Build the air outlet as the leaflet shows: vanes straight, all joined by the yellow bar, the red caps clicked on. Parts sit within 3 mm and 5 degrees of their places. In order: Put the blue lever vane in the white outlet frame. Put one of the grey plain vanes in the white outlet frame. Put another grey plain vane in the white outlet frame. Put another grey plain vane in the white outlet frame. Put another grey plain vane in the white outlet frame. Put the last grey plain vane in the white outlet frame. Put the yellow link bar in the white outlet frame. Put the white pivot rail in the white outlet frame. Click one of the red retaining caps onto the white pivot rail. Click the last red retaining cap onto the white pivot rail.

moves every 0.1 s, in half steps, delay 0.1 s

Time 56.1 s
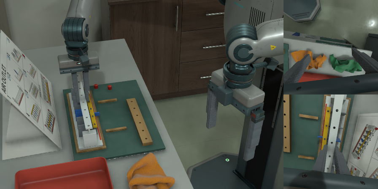C535 R446714552500600500403500476021e463617631 L551672449500600500552500415128e634582444

R502510504
R503512502
R502514501
R502514501
R500514503
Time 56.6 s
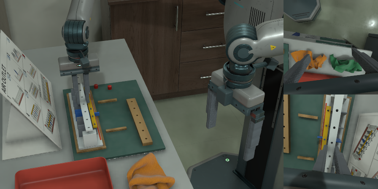C535 R446716552500600500403500476021e463618630 L551672449500600500552500415128e634582444

R500514503
hold
R502504501
hold
hold
R503500502500500500511
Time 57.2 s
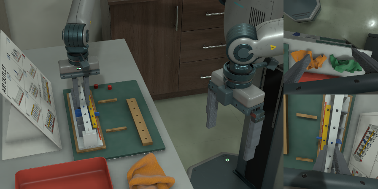C535 R446719552500600500403500476021e463620630 L551672449500600500552500415128e634582444

hold
hold
hold
R500486503
R501466506
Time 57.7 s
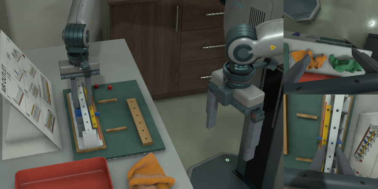C535 R446719552500600500403500476032e463620630 L551672449500600500552500415128e634582444

R502446520
R506436548e506458551
R509444580500500500496
R512466608
R514494625
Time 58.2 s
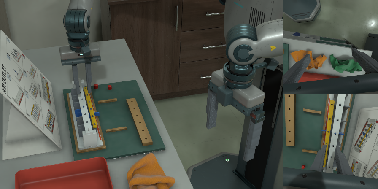C535 R447709560500600500403500476028e464614638 L551672449500600500552500415128e634582444

R514516632
R515530633
R516538629e520520614
R515548623e521542610
R516562616e521558603
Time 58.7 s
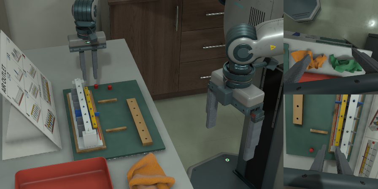C535 R450713588500600500403500476028e467615664 L551672449500600500552500415128e634582444

R513568597
R508564565500500500500
R505548536
R503528515
hold
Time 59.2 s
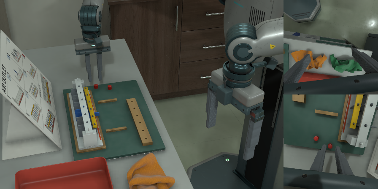C535 R451726603500600500403500476028e470625680 L551672449500600500552500415128e634582444

hold
hold
R502510501
R502524501
R502534501
R502536501
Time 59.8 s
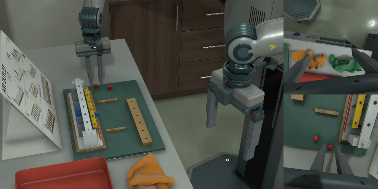C535 R452728604500600500403500476028e470627680 L551672449500600500552500415128e634582444

R503524500
R503512500
hold
R502500501500500500472
R502498501
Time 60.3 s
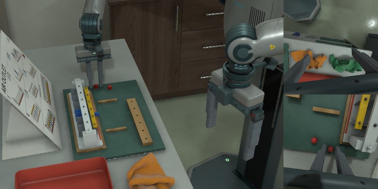C535 R452733604500600500403500476028e469629679 L551672449500600500552500415128e634582444

hold
hold
R502494501
R502478501
R500456500
R492424491e504462501
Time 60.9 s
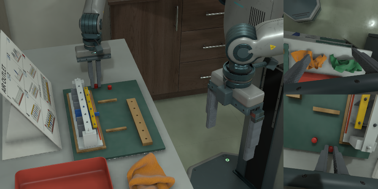C535 R452733604500600500403500476015e469629679 L551672449500600500552500415128e634582444

R482402481
R463396463
R448404449
R438426439
R438452439
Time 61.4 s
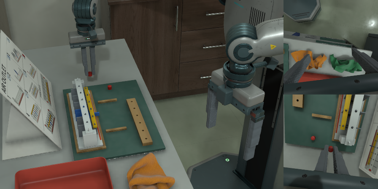C535 R446715599500600500403500476015e470620676 L551672449500600500552500415128e634582444

R454486454
R472512473
R489518489
hold
hold
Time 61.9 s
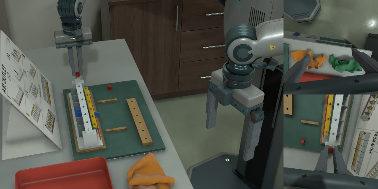C535 R437711590501600500403501476015e466620666 L551672449500600500552500415128e634582444

hold
R502502501
R502506501e497498490
R502512501
R502516501
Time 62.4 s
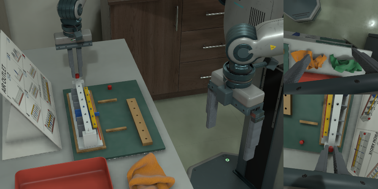C535 R437712589500600500403500476015e466620666 L551672449500600500552500415128e634582444

R503520502
R502520501
R502520501
R502520501
R500520503
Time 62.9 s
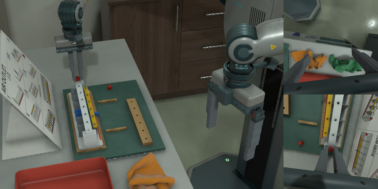C535 R437715589500600500403500476015e466621665 L552672449500600500552500415128e634582444

hold
R500512503
R500504503
R500496503
R500490503
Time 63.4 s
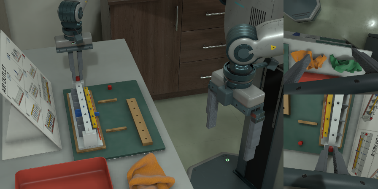C535 R437715589500600500403500476015e466621665 L551672449500600500552500415128e633582444

hold
hold
hold
hold
R502494501
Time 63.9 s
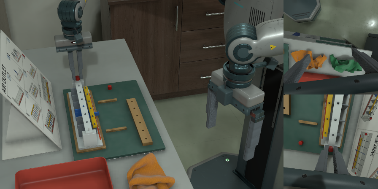C535 R437714589500600500403500476015e466621665 L551672449500600500552500415128e634582444

hold
R502498501
R502502501
R502504501500500500513
R502504501
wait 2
